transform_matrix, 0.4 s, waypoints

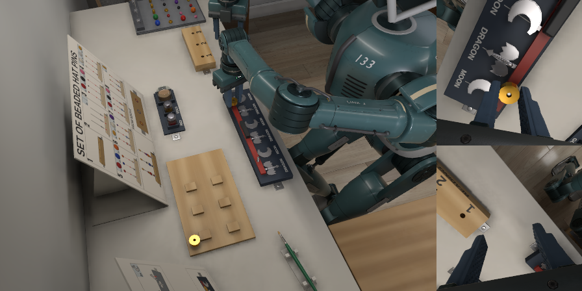R 346 -314 132, 1 0 -100, -89 46 -1, 60. L 386 -121 47, 0 0 -100, 94 33 0, 25. Base. Camera 612 661 843, -14 -61 -78, -97 25 -3
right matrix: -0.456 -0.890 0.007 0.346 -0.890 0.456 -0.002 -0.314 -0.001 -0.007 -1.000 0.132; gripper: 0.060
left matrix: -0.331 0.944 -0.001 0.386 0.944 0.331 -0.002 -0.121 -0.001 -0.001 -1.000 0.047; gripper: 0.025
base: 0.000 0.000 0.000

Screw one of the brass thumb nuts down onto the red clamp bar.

right matrix: -0.456 -0.890 0.006 0.347 -0.890 0.456 -0.001 -0.315 -0.002 -0.006 -1.000 0.132
left matrix: 0.572 0.820 0.006 0.387 0.820 -0.572 -0.013 -0.123 -0.007 0.012 -1.000 0.047; gripper: 0.021
